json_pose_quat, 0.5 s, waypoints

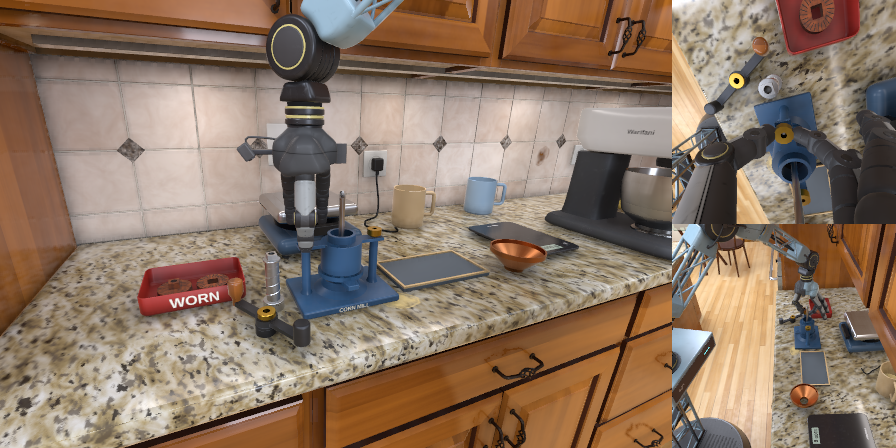R 551 518 1040, 0 1 -100, 100 -8 0, 19, tips 0 -22 175, 30 102 173, 0 20 177, -30 101 174. Camera 24 553 1234, 94 -15 -31, -16 -99 2
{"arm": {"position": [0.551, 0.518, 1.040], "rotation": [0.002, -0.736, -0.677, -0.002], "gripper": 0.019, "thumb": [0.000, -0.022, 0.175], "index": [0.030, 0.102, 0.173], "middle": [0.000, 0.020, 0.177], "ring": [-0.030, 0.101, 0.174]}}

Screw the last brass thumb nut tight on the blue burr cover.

{"arm": {"position": [0.551, 0.519, 1.041], "rotation": [0.002, -0.835, -0.551, -0.002], "gripper": 0.004, "thumb": [0.000, -0.003, 0.167], "index": [0.030, 0.094, 0.176], "middle": [0.000, -0.010, 0.164], "ring": [-0.030, 0.094, 0.177]}}
